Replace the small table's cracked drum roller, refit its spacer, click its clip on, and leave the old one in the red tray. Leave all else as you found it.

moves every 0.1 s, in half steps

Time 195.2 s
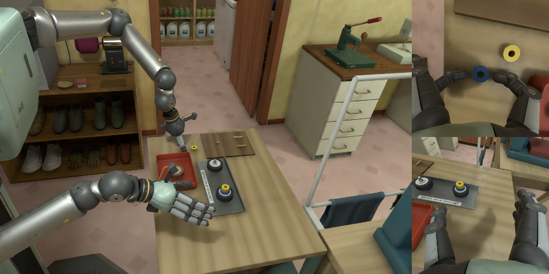C537 R499660393584547527539483409126t500424645i523574647m500574647r477574647e375653334 L484689491526595514529506404041t500530628i523399630m500471630r477400631e422580527

Lt500491501m500508501
Lt500489500m500511500
Lt500490501m500511500
Lm500505500
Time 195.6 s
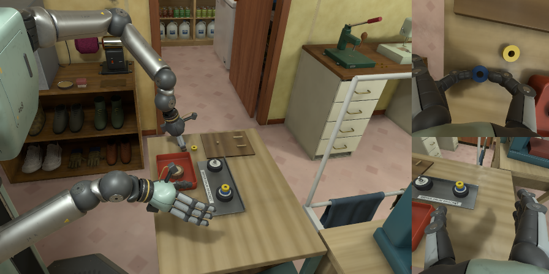C537 R499660393584547527539483409126t500424645i523574647m500574647r477574647e375653334 L484689491526595514529506404025t500522630i523399630m500479632r477400632e422580527

Lt500504499i500499499m500503498
Lt500503498i500501501m500507496r500499499
Li500502502m500506496r500501501
Lt500498499i500503502m500507498r500502501
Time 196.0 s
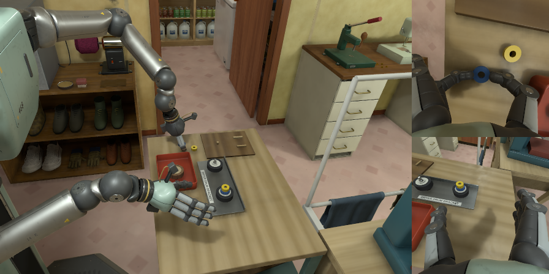C537 R499660393584547527539483409126t500424645i523574647m500574647r477574647e375653334 L484689492526595514529506404025t500524628i523400632m500481630r477402633e422580527

Li500503502r500501501
hold
Lt500496499i500505504r500504503
L499498497i500507505m500507498r500503502
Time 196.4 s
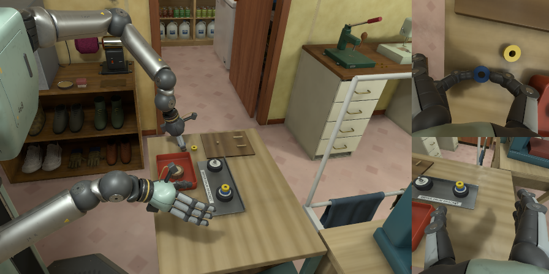C537 R499660393584547527539483409126t500424645i523574647m500574647r477574647e375653334 L484689491526595514529507404025t500524628i523405635m500482630r477404635e422580527

L502482496t500495499m500508497r500503502
L506464490t500494498i500505503m500509496r500504503
L524450469500502500500t500493497i500506503m500510495r500507504
L539450447500506500500t500495498i500507504m500508497r500507504
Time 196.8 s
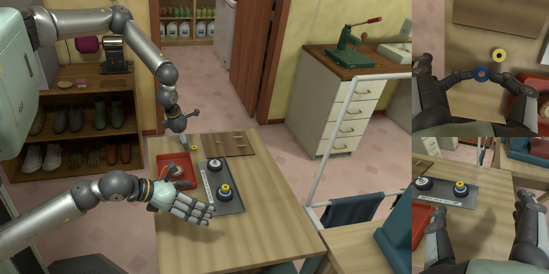C537 R499660393584547527539483409126t500424645i523574647m500574647r477574647e375653334 L487681487526595514527506404024t500524629i523413640m500482631r477410639e423577526

L555456430502508501500i500507504m500507498r500506504
L562464422502508501500i500505503r500507504
L564468418500508500500i500504502
L563470420500508500500r500503502
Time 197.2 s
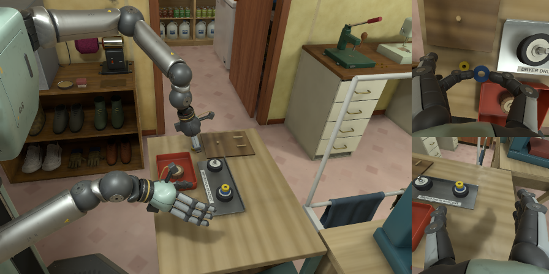C537 R499660393584547527539483409126t500424645i523574647m500574647r477574647e375653334 L501674471527596512521507403024t500524629i523419643m500482632r477418643e436574513

L561470421500508500500m500507496r500503501
L560470423500508500500
L554476431500506500500
L546484441501506498500
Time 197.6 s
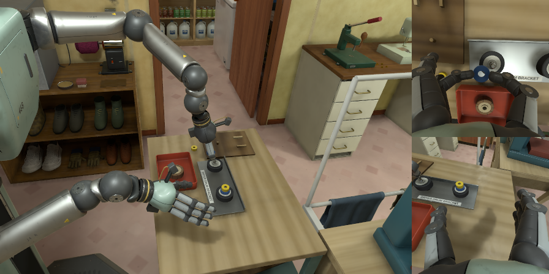C537 R499660393584547527539483409126t500424645i523574647m500574647r477574647e375653334 L513669455527596511516507402024t500524629i523419644m500482632r477420644e446573498

L528500464
L511512483
L501512498500500500500
hold
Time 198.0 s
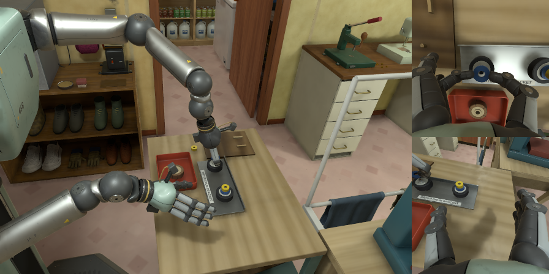C537 R499660393584547527539483409126t500424645i523574647m500574647r477574647e375653334 L516671452527596511515507401024t500524629i523419644m500482631r477420644e448574491

hold
hold
L498504499
L498512499
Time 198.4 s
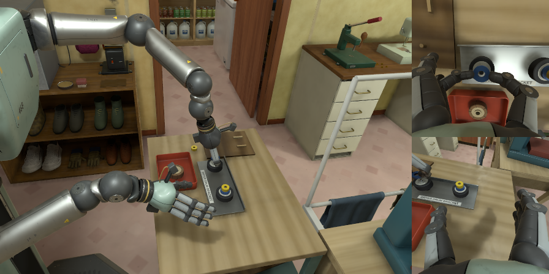C537 R499660393584547527539483409126t500424645i523574647m500574647r477574647e375653334 L516672452527596511515507401024t500524629i523419644m500482631r477420644e448574491

L496516498
L498516499
L498516499
L497516501
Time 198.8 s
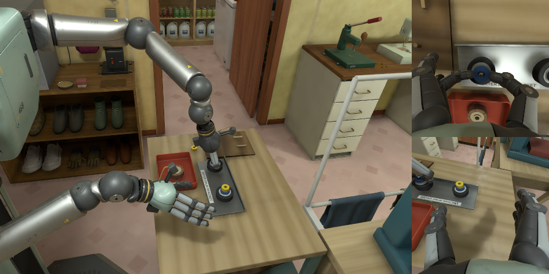C537 R499660393584547527539483409126t500424645i523574647m500574647r477574647e375653334 L516676451527596511515507401024t500524629i523419644m500482631r477420644e449576491

hold
L498502499
hold
hold
L498498499t500497499m500506497
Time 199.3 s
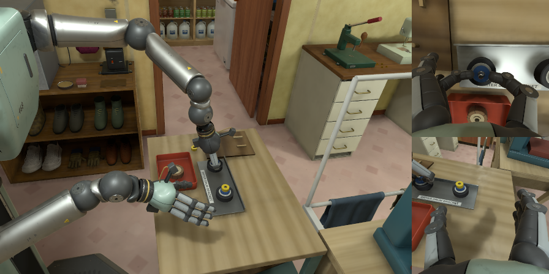C537 R499660393584547527539483409126t500424645i523574647m500574647r477574647e375653334 L516676452527596511515507401024t500524629i523419644m500482631r477420644e449577490

Lt500499500m500502499
Lt500501500m500499500
hold
Lt500502500m500498500
L497494501t500503500i500493496m500495500r500493496
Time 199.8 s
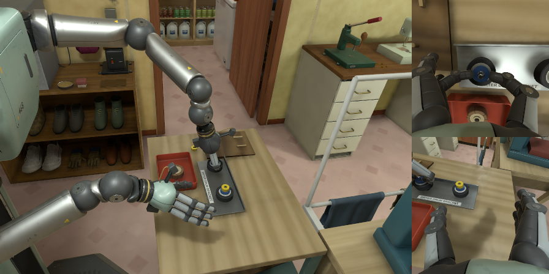C537 R499660393584547527539483409126t500424645i523574647m500574647r477574647e375653334 L516676451527596511515507401026t500524629i523419644m500481632r477420644e449577490

L495478502t500505500i500486492m500493499r500485492
L492464510500498500500t500504500i500484490r500484490
L478466532500492500500t500502500i500486491r500486490e490472529
L464476557501484498500i500491493r500495496e479478552
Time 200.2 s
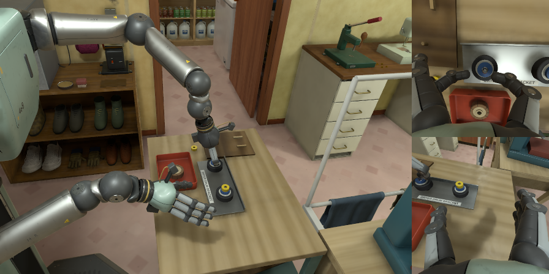C537 R499660393584547527539483409126t500424645i523574647m500574647r477574647e375654334 L514671454527596512518507402036t500528628i523404634m500474631r477405635e447573494

Re504498502 L451488577501478498500r500493494
L445498586501474498500t500499501i500497497r500493494
L445506588501472498500r500496496
L445516581501472498500r500497497
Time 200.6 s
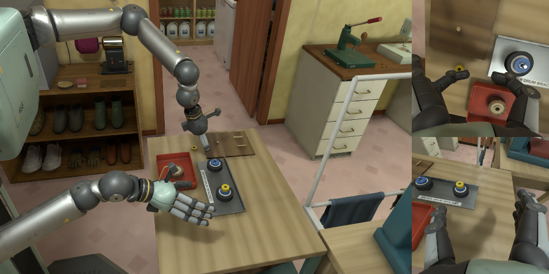C537 R499660393584547527539483409126t500424645i523574647m500574647r477574647e375653334 L505670470526595516533507406037t500528629i523399630m500474631r477399631e439571509

L456530566501480498500
L467548549500488500500
L482552529
L494542510
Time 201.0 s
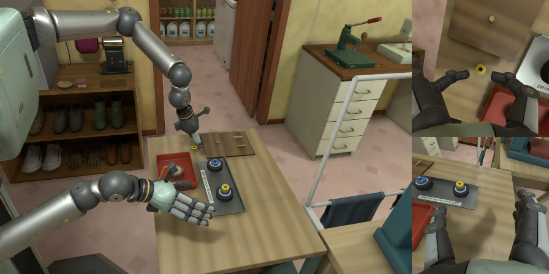C537 R499660393584547527539483409126t500424645i523574647m500574647r477574647e375654334 L497679484525595520545507411036t500527629i523398629m500474631r477397629e433576516

L498522499
hold
hold
hold
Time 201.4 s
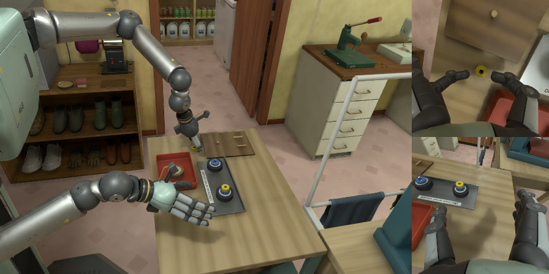C537 R499660393584547527539483409126t500424645i523574647m500574647r477574647e375654334 L496682484525595520545507411036t500527629i523398629m500474631r477397629e434578515

L498506499
L498516499
L498518499
L496516498
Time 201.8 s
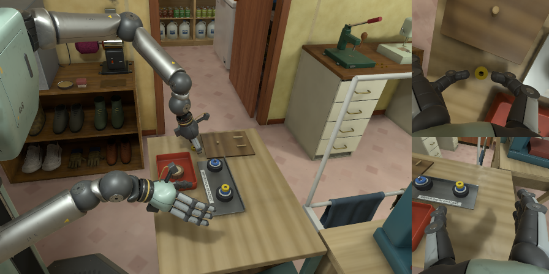C537 R499660393584547527539483409126t500424645i523574647m500574647r477574647e375654334 L497685484525595520545507411036t500527629i523398629m500474631r477397629e434579515

L496508498
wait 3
Lt500499500m500502500
Lt500495500m500505500
Lt500492500m500509500
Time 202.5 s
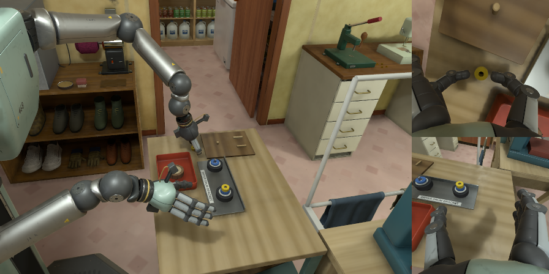C537 R499660393584547527539483409126t500424645i523574647m500574647r477574647e375654334 L496686484525595520545507411033t500526629i523398629m500476631r477397629e434580515

Lt500489500m500511500
Lt500490500m500505500
Lm500505500
Lt500504499m500504498
